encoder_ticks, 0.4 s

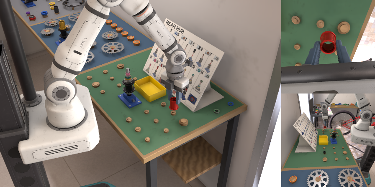R joints 0 27 120 -1 33 -32, 512 -4 112, 0 -1 -100, 53 -85 1, 33. Torso joints 536. Camera 106 -1068 1023, 19 77 -61, 97 -26 -3
2052,2358,3409,2040,2422,1685,33,536

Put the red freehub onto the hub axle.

1938,2225,3493,2044,2474,1795,27,536
